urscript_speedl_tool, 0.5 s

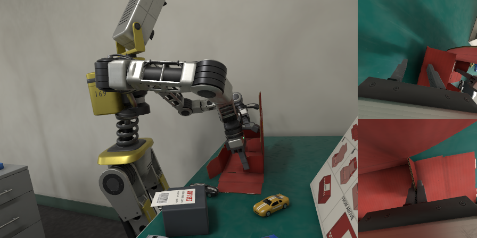R 212 346 827, 22 97 -8, -33 0 -94, 2. L 328 309 1133, 14 84 -52, -28 -47 -84, 51. Base. Camera 379, -2 16 99, 99 13 0

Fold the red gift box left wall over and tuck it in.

speedl(in_tool([0.000, 0.000, 0.000, 0.00, 0.00, 0.00]), a=5) # right
rq_move(255) # right
speedl(in_tool([-0.022, 0.092, 0.007, 0.01, 0.04, 0.00]), a=5) # left
rq_move(132) # left
set_base([0.000, 0.000, 0.000])
